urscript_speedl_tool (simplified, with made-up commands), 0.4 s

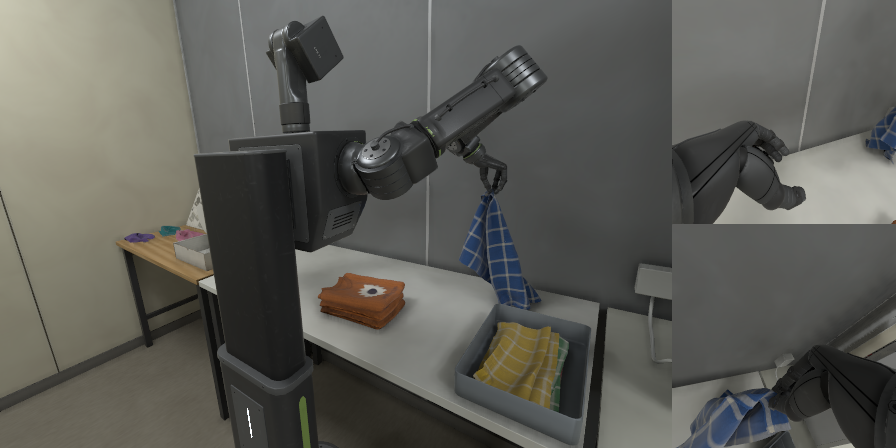R 468 174 965, 12 99 1, 99 -12 -7, 0, tips 14 28 105, 18 40 105, 4 41 107, -10 38 102, -23 40 91. L 40 271 1244, 51 71 -48, -70 3 -71, 42, tips 13 -12 105, 17 -66 105, 3 -67 105, -11 -67 102, -23 -69 92. Base. Camera 547, -2 25 97, 100 6 0

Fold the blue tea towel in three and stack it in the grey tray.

right: speedl(in_tool([0.022, -0.026, -0.107, -0.02, 0.02, -0.33]), a=5)
right: rq_move(255)
right: set_thumb([0.000, 0.000, 0.000])
right: set_index([0.000, 0.000, 0.000])
right: set_middle([0.000, 0.000, 0.000])
right: set_ring([0.000, 0.000, 0.000])
right: set_little([0.000, 0.000, 0.000])
left: speedl(in_tool([0.061, 0.004, 0.019, -0.01, 0.37, -0.06]), a=5)
left: rq_move(122)
left: set_thumb([0.000, 0.000, 0.000])
left: set_index([0.000, 0.000, 0.000])
left: set_middle([0.000, 0.000, 0.000])
left: set_ring([0.000, 0.000, 0.000])
left: set_little([0.000, 0.000, 0.000])
set_base([0.000, 0.000, 0.000])
